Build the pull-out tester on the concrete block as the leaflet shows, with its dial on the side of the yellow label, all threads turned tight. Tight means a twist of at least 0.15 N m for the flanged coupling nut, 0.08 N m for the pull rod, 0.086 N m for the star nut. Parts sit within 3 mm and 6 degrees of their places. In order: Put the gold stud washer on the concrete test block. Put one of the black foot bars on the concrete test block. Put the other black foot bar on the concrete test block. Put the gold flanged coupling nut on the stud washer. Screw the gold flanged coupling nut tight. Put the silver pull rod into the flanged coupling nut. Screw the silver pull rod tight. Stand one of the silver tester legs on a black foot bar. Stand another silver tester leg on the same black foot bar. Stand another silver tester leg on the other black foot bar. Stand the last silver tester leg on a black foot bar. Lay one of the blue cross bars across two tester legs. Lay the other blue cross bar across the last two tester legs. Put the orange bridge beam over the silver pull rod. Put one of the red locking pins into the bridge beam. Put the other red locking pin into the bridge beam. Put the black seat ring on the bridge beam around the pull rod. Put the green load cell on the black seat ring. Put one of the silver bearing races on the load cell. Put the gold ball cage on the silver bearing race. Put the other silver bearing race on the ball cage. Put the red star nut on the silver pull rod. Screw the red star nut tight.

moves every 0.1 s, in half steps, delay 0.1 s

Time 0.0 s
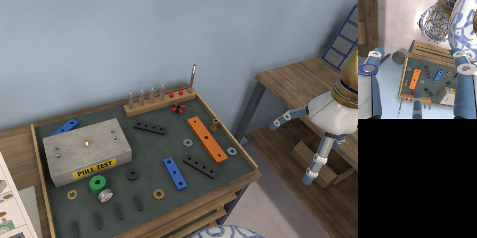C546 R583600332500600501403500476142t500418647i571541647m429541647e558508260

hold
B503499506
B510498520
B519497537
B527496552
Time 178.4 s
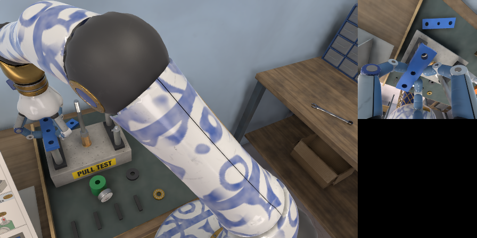C546 R434627349502600501588498548030t500471633i516512631m484512631e491535299

R501508498
R501508498
R500510500
R500508500
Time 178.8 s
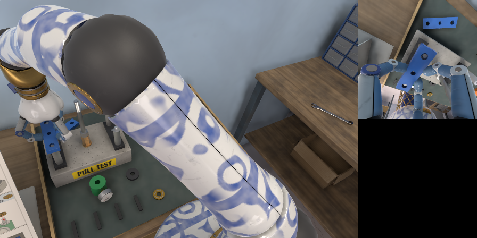C546 R434630348502600501588498548030t500471633i516512631m484512631e490536299

hold
R500498500
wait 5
Rt500509495i499496499m501496499
R502498501t500501500i500499500m500499500
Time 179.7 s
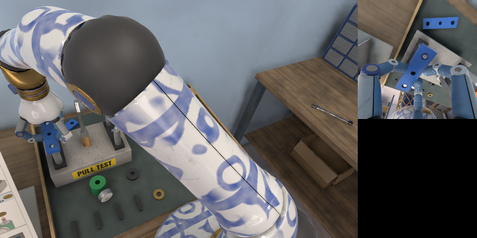C546 R434630348502600501588498548030t500471633i516512631m484512631e490536299

R502496501t500499500i501500500m499500500
Rt500498502i502500500m498500500
R500496500t500498504i503501500m497501500
R500496500i503501500m497501500
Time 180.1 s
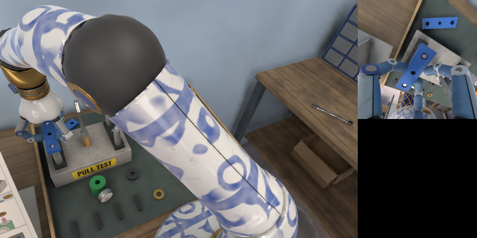C546 R434630349502600501588498548034t500468634i517513631m483513631e490536299

R500494500t500498503m497501500
R500488500t500499501i503501500m497501500
R500472500t500500498i507503501m493503501
R499454502501498498500t500501497i507503502m493502502
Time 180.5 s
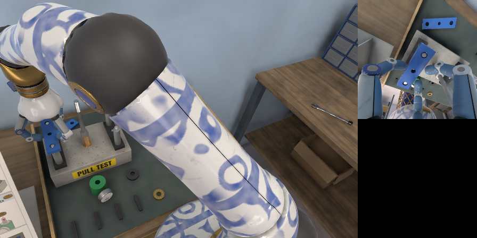C546 R434626349501600501588498548041t500467637i522514631m478515631e491535299

R493430512500492500500t500502496
R488418525500482500500t500501497i503501501
R483428539498474499500i502500500m498500500
R478450547498468499500
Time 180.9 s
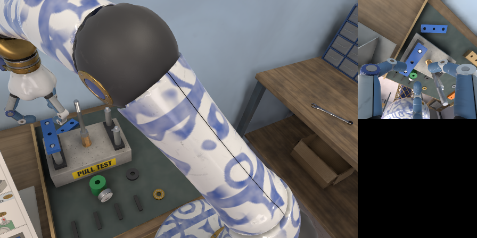C546 R433613352501600501583498556047t500468633i527517633m473516633e493533300

R475476553497464501500
R474498554499464502500
R476524555499464502500
R477546554499466502500
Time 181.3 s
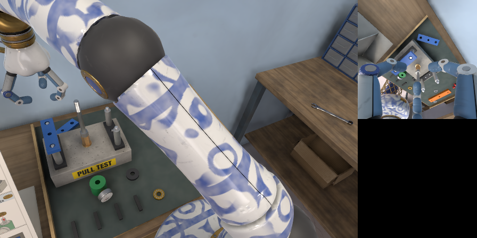C546 R427610364501600501564499577048t500468633i528516633m472516633e488544312

R481562542499476502500
R486570529499484502500
R492560514
R498542508
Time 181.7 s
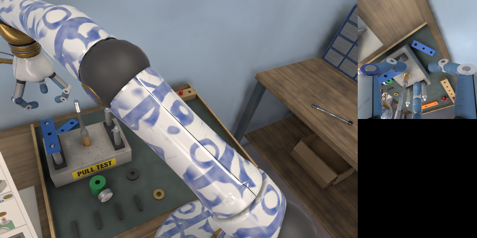C546 R424622371501600500553500585048t500468633i528516633m472516633e485553318

R501522503
R500506500502500501500
hold
R500498500
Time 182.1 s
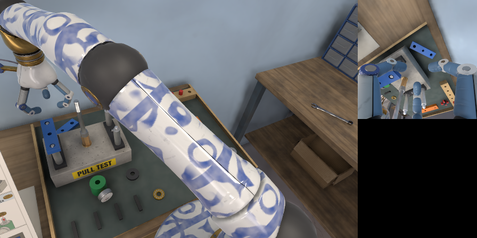C546 R423626371500600500553500585048t500468633i528516633m472516633e485555319

hold
Rt500494505i505503505m495503505
Rt500483512i519510513m482511513
Rt500467514i529516514m471517514
Rt500459508i532519509m468519509
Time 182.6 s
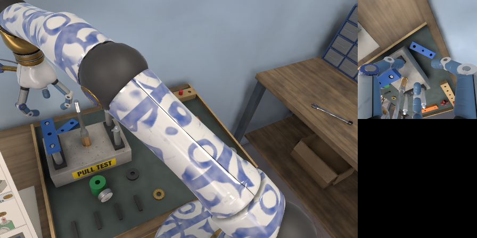C546 R423626372500600500553499585074t500456642i540523643m461523643e485555319

Ri522513502m478513502
Rt500483498i514509498m485509498
hold
Ri504502499m496502499
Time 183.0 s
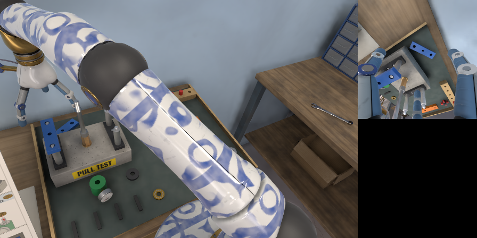C546 R423626372500600500553499585142t500419647i569540647m430540647e485555319

hold
Rt500506500i497498500m503498500
R498496503499498502500t500513500i492495500m508495500
R497494510500494504500t500512500i489494500m511494500
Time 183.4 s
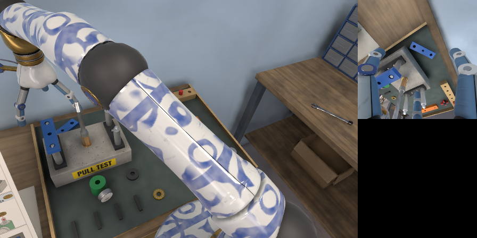C546 R423626372500600500553500585137t500425647i567538647m433538647e485555319

R495498513498492508500t500509500i490494500m510494500
R494500515498492508500t500506500i490494500m510494500
R494504515498490508500t500504500i490494500m510494500
R495508513500490509500t500504500i490494500m510494500
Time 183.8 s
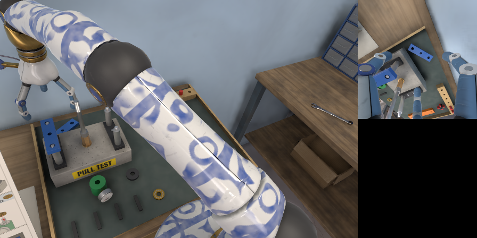C546 R422626375495600499547503588110t500435647i553531647m446531647e486556322

R495510513499490511500t500506500i490494500m510494500
R495512513499490511500t500508500i490494500m510494500
R495514513500490509500t500509500i491495500m510495500
R497518514500490509500t500509500i496498500m504498500
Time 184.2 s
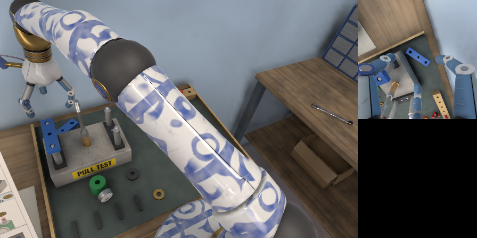C546 R421628377488599498540507592085t500444647i542524647m458524647e487556324

R494522515500490509500t500508500i496498500m504498500
R494524515500490509500t500508500i498499500
R494528515500492509500t500500499i496498500m504498500
R495534513499492511500t500506499i489494498m511494498
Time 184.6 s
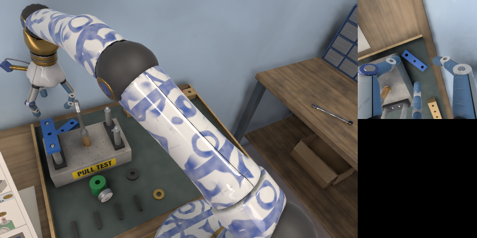C546 R419633380483598496533509594075t500453647i539522647m461522647e488558327

R495540513500492509500t500501500i499499500m501500500
R498542512501492507500t500509500i494496499m506496499
R497540510500494504500t500501501i505503501m495503501
R496538507
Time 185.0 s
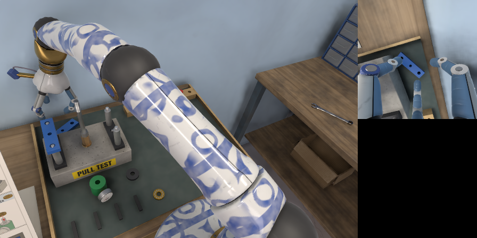C546 R418641383478597495527511596062t500458646i533519646m467519646e489562330

R497536505501500503500t500498500
R500534504
R500522504i503502500
Rm499500500
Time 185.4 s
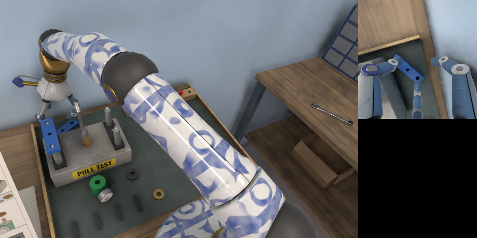C546 R418649384476597495526511596069t500456647i536520647m463522647e488566332

R499502502498500499500
Ri503503499
Ri503504499
R499502502i504504499
R501514503i504505500
R503528504497500498500i505505500
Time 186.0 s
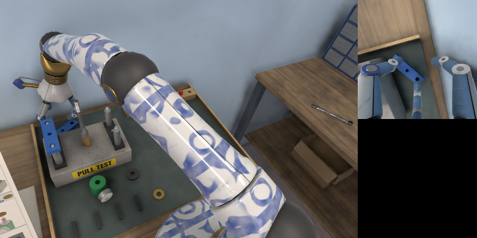C546 R418650384476597496526511596070t500456647i537521646m462522647e488566332

R502532505495500497500
R502524505
R500512504
R500506504495502497500
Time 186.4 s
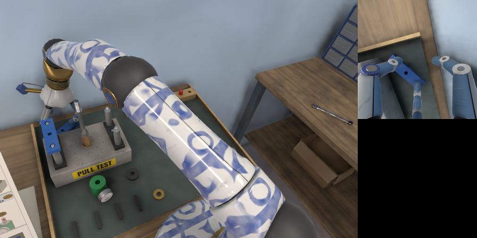C546 R418654384476597495526511596071t500456647i538521647m462522647e488568332

Ri503505499
hold
R500504504i503506499
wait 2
R503504506i504506500
R509504509
R514504512i504506500m499501500
R519502515
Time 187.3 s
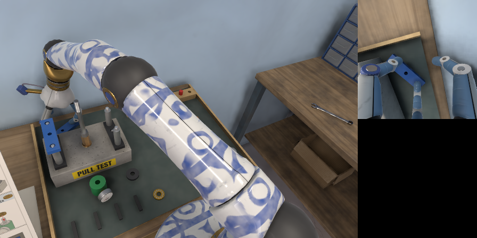C546 R418655384476597495526511596070t500456647i538521647m464521647e488568333

R525502521i503506499m496503500
R528504523m494505501
R530504524i503507499m492507501
R529504526m490508502
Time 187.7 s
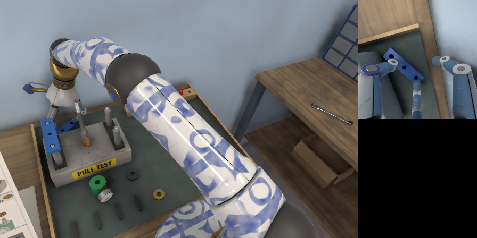C546 R423655386477597494525512596067t500456647i538521646m468518645e490567334

R529504526m489508502
R528502525m495503501
R528500525m502499500
R528500525m504497500
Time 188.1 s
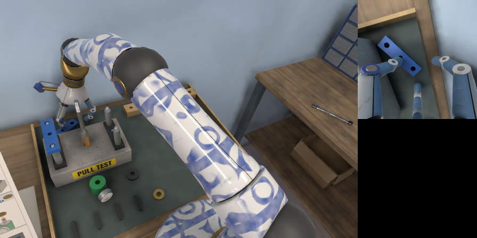C546 R429656390477597495525511596074t500456647i538521646m458525647e493565336

R529502526i503508500
R527504526i504509500
R517502519
hold
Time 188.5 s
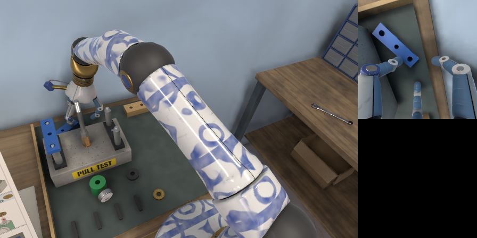C546 R434656393477597495525511596071t500456647i538521647m462522647e495564338

hold
R501482510i504510499
R495466509i504510498
R472454496
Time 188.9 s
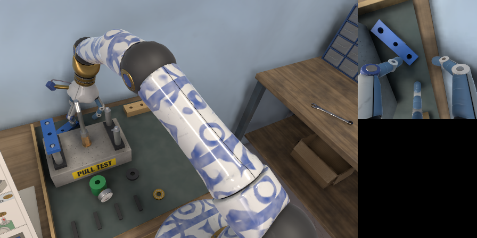C546 R434655393477597494525512596071t500456647i536522647m462522647e495563338

R449452485497504501500
R435466477496504500500
R435484477i512508499
R445502483i514508499
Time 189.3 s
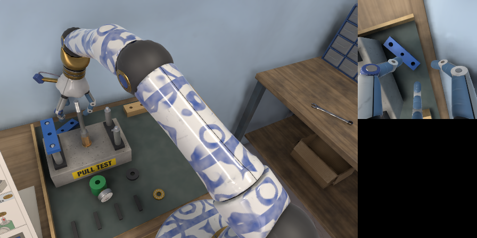C546 R425648388476597494528513595068t500456647i530525646m462522647e491563334

R457510490i516508498
R473510499i517507498
R485504506495498497500i519507498
Ri520506498
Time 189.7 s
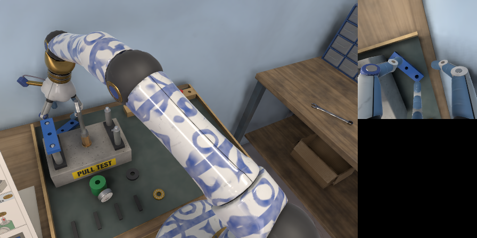C546 R419649385475597495529512595069t500456647i530525646m462522647e489565333

Ri521506498
R489502508i521506498
R485514506493494492500i522506497
R482528504493492492500i523505497
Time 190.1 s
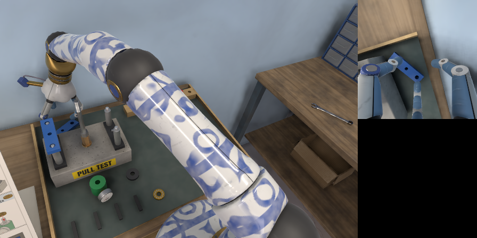C546 R419649385474596496529512595070t500456647i534523647m462522647e489566333

R485534506491492491500
R493534505490494490500i521509496
R503540502i527514496
Ri531517495
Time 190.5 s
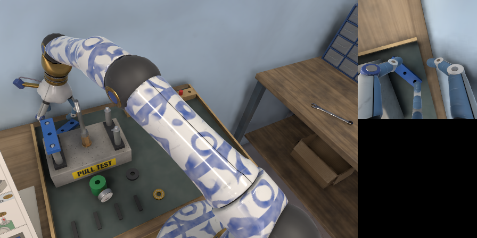C546 R416650385472596497525510596063t500456647i528513646m462522647e488568333

Ri534519495
Ri536520494
R495506504500500500500t500503500i534519495m503498500
Ri534519494
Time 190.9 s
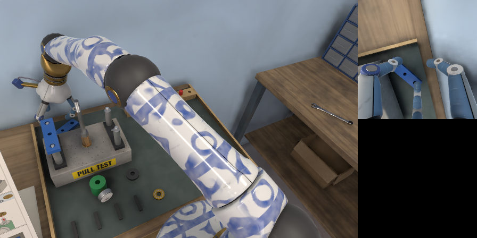C546 R414648384468595500525508596064t500457647i531514647m462522647e489563331

hold
Ri516516495
Ri513515497
R496502516t500497500i514517497m497501500
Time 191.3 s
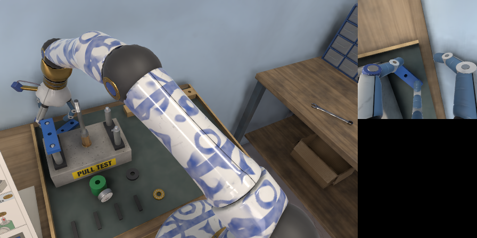C546 R415650383469595501524507597072t500459647i546519645m465520647e489562330

R500502509i512518497
R503502506487496490500i511518497
R509500509484484487500i508517498m499501500
R511500513484474484500i507514499
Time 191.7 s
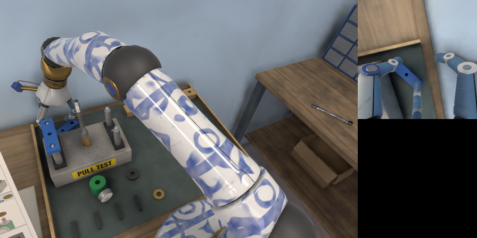C546 R416650383472596497518509598078t500456647i548524645m462521647e489564332

R510500515482470483500i504513499
R509502512483474486500i501510499
R505506507486486488500i501509499
Ri510515497
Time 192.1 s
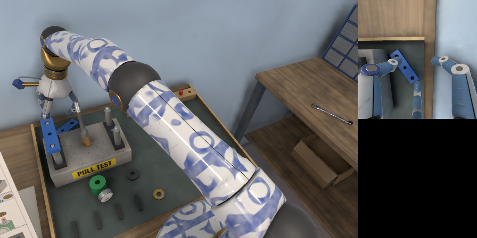C546 R417647385477597490501511599070t500456647i537520648m462522647e489573335

hold
R510518494486502488500
Ri515518496
R514520492i518520496
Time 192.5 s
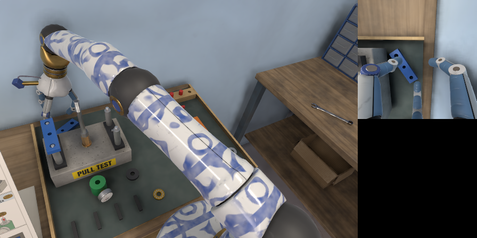C546 R417647385477597490500511599066t500456647i531517647m462522647e488578336

Ri520522496
Ri522523496
R515518490i523524495
R518516480i523524495
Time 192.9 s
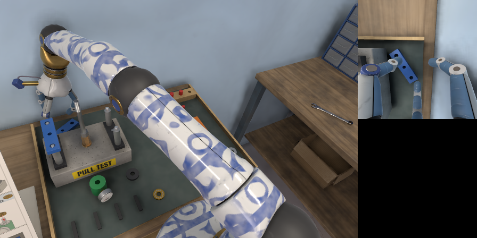C546 R417647385477597490499511599067t500456647i533518647m462522647e489576336

R523514472i523524494
R526510466i519519494
R519498474i506509497
R511496484i495493502
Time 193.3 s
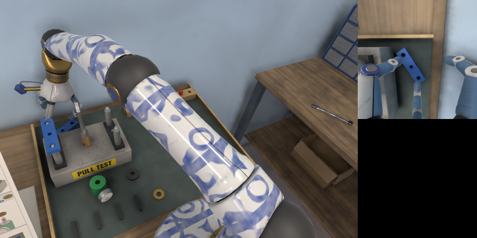C546 R421649380481597485501515599088t500456647i555542641m462522647e489568334

Ri486483505
Ri485482505
Ri489488503
Ri494494501
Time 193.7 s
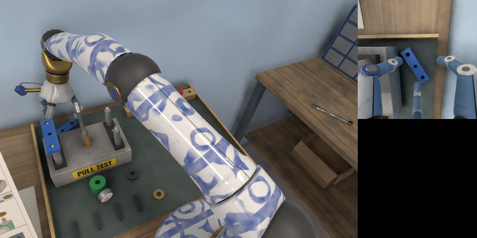C546 R421649379482597484502516599074t500456647i541524647m462522647e489568334

hold
R495500504501500503500
R490502510504500505500
R489504512506500506500
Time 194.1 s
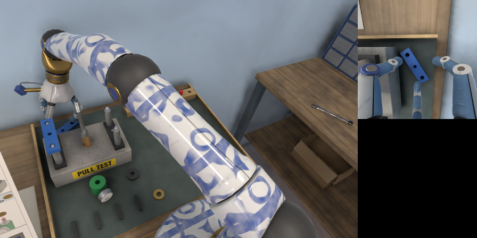C546 R420649380481597485501515599072t500456647i538522647m462522647e489569334

R490504510507500504500
hold
hold
hold
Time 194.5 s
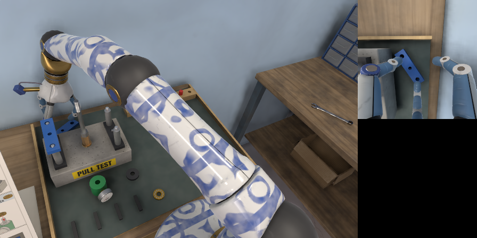C546 R419650381479597488501512599072t500456647i538522647m462522647e489569334

R502512501
R502524501501498503500
R500526500
R500516500
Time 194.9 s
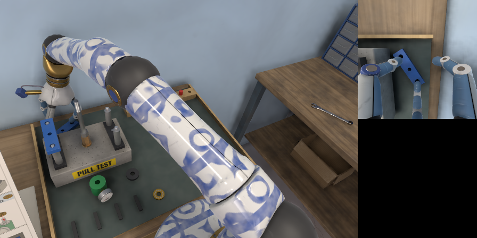C546 R419654381478597488500512599072t500456647i538522647m462522647e489570335

R500508500
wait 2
R500502500
hold
R502502501m499501500
R505504503
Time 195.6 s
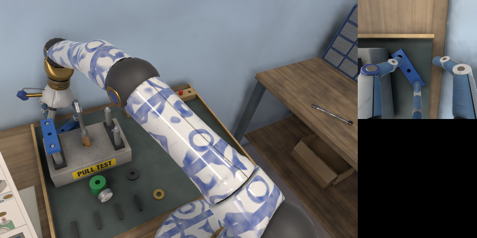C546 R419655381478597488500512599071t500456647i538522647m463521646e489571335

R510504506
R516502509m497502501
R521502512m494503501
R526504515m492505501
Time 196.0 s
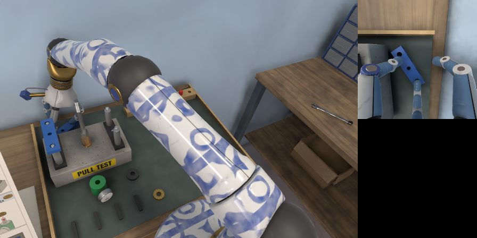C546 R422655383478597489500512599067t500456647i538522647m468518645e490569335

R530506517m490506501
R530504517m488507502
R528506516m487507502
R528502516m494503501
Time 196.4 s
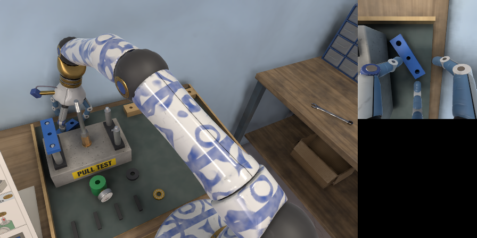C546 R428656386478597489500512599074t500456647i538522647m459524647e493567337

R528500516m502499500
R526502515m504498500
R526504515m504498500
R526502515
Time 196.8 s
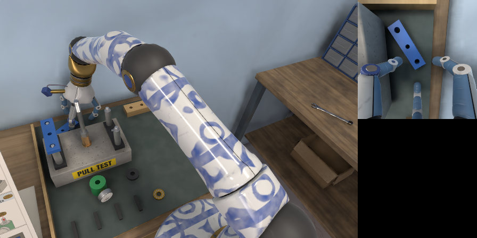C546 R433656390478597488500512599073t500456647i538522647m461523647e496565339

R521502512
R510502506
hold
hold
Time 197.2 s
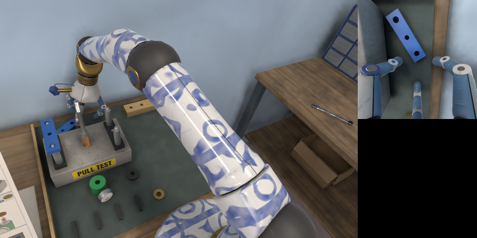C546 R436657391478597488500512599072t500456647i538522647m462522647e497564340

R490480494
R477464487
R456470476
R441488467498502499500
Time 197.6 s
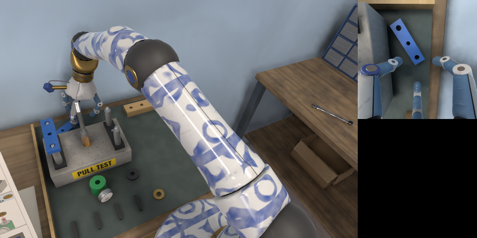C546 R431651388478597488500512599072t500456647i538522647m462522647e495563338

R439498466
R450500470
R465506480
R477510487500500500500
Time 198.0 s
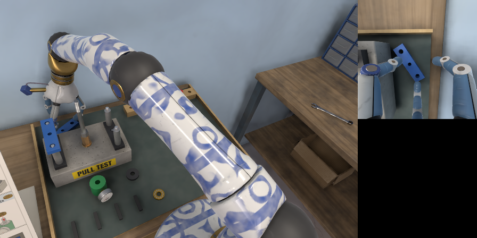C546 R421651382479597488501513599072t500456647i538522647m462522647e491568335

R490508494
hold
hold
hold
R502502501
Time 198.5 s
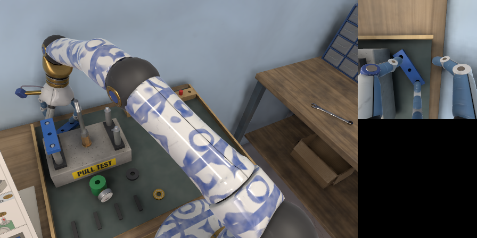C546 R419653381479597488501513599072t500456647i538522647m462522647e489570335

R502504501502500501500
R502506501
R500506500
R500506500
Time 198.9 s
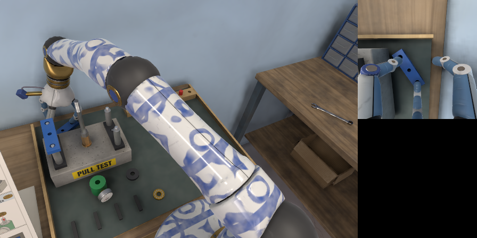C546 R419654381478597489501512599072t500456647i538522647m462522647e489570335

R500504500
R502504501
R502504501
R500504500m499500500
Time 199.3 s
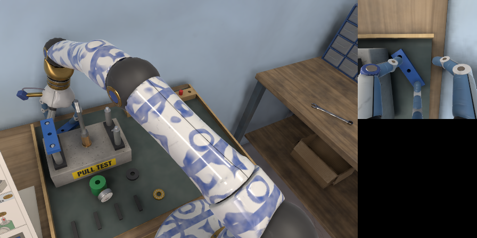C546 R419655382478597489501512599071t500456647i538522647m463521647e489570335

R500500500
Rm498501500
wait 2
Rm498501500
hold
Rm497502500
R501502498
hold
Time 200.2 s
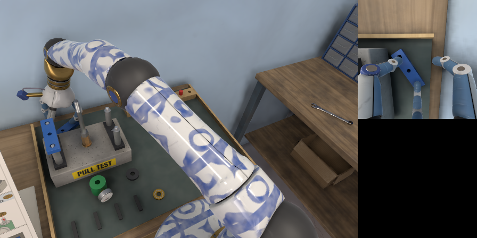C546 R419655382478597489501512599071t500456647i538522647m463522646e489570335

R502502501
R503504502
R505504503m496501501
R507502504
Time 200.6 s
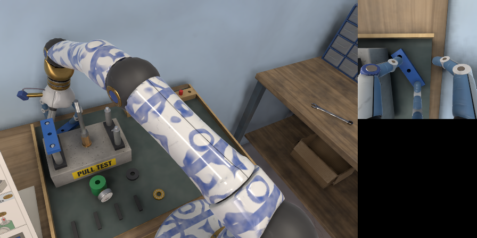C546 R419655382478597489501512599071t500456647i538522647m464521646e489570335

R509502505m494502502
R510502506m493503502
R512502507m491504502
R512502507
